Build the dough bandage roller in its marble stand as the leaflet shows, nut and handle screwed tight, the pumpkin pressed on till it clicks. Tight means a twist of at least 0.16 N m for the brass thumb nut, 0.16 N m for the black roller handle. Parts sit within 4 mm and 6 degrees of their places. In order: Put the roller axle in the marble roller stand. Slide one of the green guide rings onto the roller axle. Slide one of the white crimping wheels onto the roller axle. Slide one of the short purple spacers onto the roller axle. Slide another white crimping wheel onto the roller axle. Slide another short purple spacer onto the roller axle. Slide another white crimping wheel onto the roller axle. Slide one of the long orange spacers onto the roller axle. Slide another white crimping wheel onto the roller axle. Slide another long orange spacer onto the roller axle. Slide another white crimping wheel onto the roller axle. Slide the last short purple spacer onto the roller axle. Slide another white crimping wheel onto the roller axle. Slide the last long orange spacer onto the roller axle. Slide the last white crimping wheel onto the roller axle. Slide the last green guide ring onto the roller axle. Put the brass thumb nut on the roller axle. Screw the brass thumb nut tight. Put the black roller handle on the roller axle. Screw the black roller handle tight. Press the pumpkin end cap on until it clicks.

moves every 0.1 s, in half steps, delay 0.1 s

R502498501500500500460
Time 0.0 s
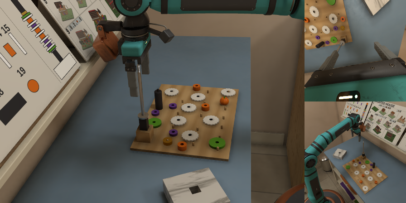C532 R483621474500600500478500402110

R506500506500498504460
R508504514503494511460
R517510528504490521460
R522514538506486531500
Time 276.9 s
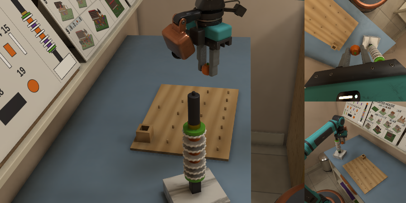C532 R525610465500600501558501419030

R460438375
R458450374
R460468379
R465486394
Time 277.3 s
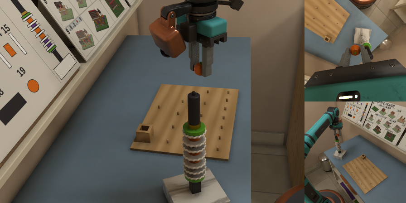C532 R518600444500600501558501419030

R472500415
R481506439
R490504465
hold
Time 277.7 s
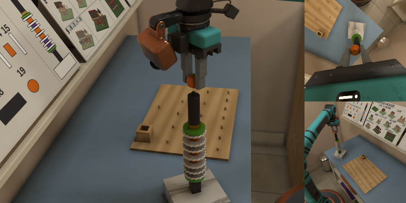C532 R514600430500600500558500419030

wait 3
R502498501
R501498503
R503498504
hold
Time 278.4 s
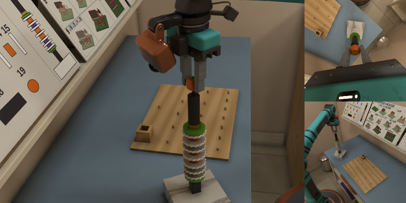C532 R513600429500600500558500418030

hold
hold
hold
R503502502
R503508504
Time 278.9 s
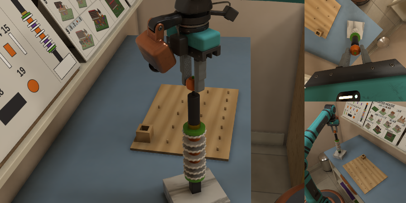C532 R513600429500600500558500418030

R503518504
R503522504
R502518501
hold
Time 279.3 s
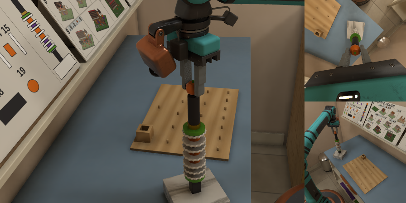C532 R513603430500600500558500418030

hold
R503504502
R503506502
R503510502
R502514501
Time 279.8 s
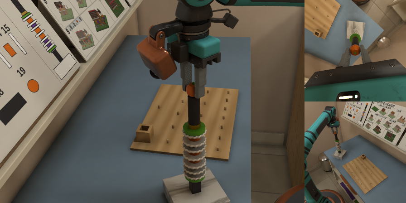C532 R513604430500600500558500418030

hold
hold
R500508500
R500502500
R500498500
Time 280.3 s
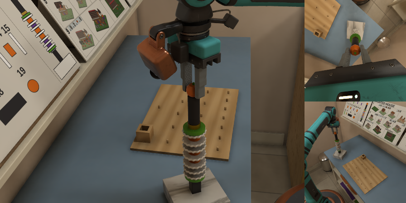C532 R513604430500600500558500418030

R502494501
R503492502
R503490502
hold
hold
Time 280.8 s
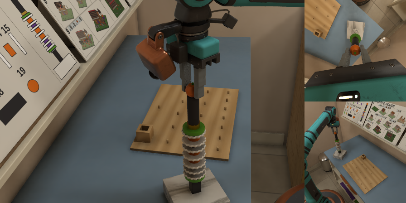C532 R513604430500600500558500419030

hold
hold
R503498502
R503500502500500500515
hold
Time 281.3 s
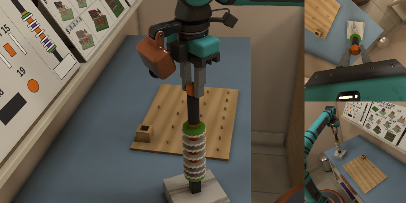C532 R513603430500600500558500418030

R502500501
R502500501
R502496501500500500535
R503474502
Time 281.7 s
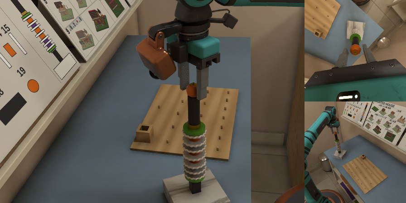C532 R513604430500600500558500418045

R507450504
R522430514
R540424527
R561434543
